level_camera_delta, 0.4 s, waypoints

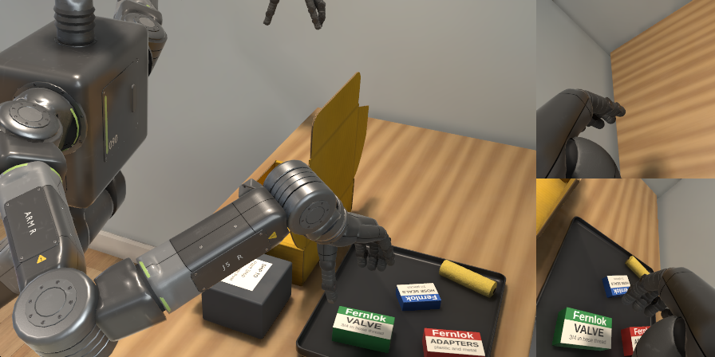R 124 612 753, 15 99 -5, 63 -6 78, 74, tips 15 3 125, 21 91 126, 4 91 125, -12 92 122, -28 93 108. L 60 451 1462, 0 100 0, -98 0 21, 96, tips 15 12 123, 21 -106 124, 4 -106 125, -13 -107 122, -28 -104 102. Base. Camera 753, 0 51 86, 100 -1 0

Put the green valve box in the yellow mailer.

R535548520488456491501t500500500i500500500m500500500r500500500l500500500 L500500500 B500500500
